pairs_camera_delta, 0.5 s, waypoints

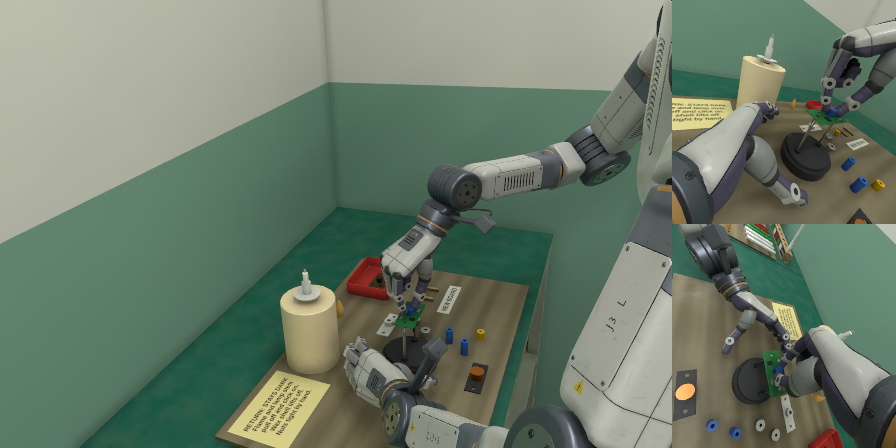R 127 144 1005, 4 91 41, -88 23 -42, 2, tips 15 34 124, 16 56 125, 7 45 63, -11 42 56, -22 41 51. L 104 239 995, 40 9 91, 84 35 -41, 96, tips 15 24 116, 21 -118 116, 5 -119 118, -12 -119 114, -28 -115 94. Base. Camera 696, -6 -90 -43

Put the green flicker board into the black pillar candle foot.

R: position x=+0 y=+7 z=+3 rotation rx=+0.0 ry=-0.1 rz=+0.0 grip=-2 thumb thumb_x=+2 thumb_y=+11 thumb_z=-3 index index_x=+1 index_y=-9 index_z=-3 ring ring_x=+0 ring_y=+1 ring_z=+0 little little_x=+1 little_y=+0 little_z=+1 | L: position x=+0 y=+0 z=+1 rotation rx=+0.0 ry=+0.5 rz=+0.2 thumb thumb_x=+0 thumb_y=+0 thumb_z=+0 index index_x=+0 index_y=+0 index_z=+0 middle middle_x=+0 middle_y=+0 middle_z=+0 ring ring_x=+0 ring_y=+0 ring_z=-1 little little_x=+0 little_y=+0 little_z=+0 | base forward=+0 left=+1 turn_left=+0.0
